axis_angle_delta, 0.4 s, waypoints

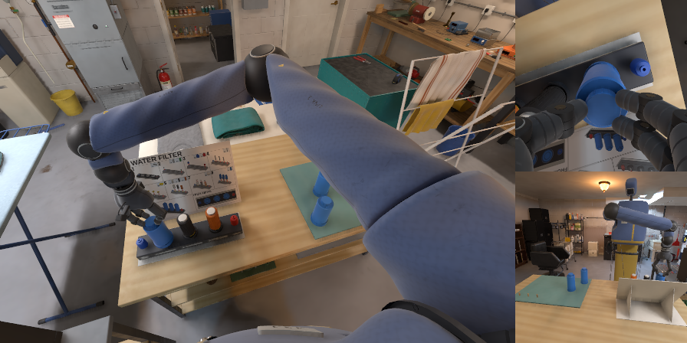R 573 296 203, 0 0 -100, 28 96 0, 27, tips 0 -26 176, 15 24 178, -15 23 178. Head -9 48. Camera 137 -14 880, 66 -11 -74, -16 -99 0

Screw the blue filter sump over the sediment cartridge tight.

position: -0.1 0.2 0.0; rotation: 0.00 0.00 -1.00 39.9; gripper: 1.2; thumb: 0.0 2.7 -1.1; index: 0.0 -2.0 -0.8; middle: 0.0 -2.0 -0.7
head: 0.1 -0.1
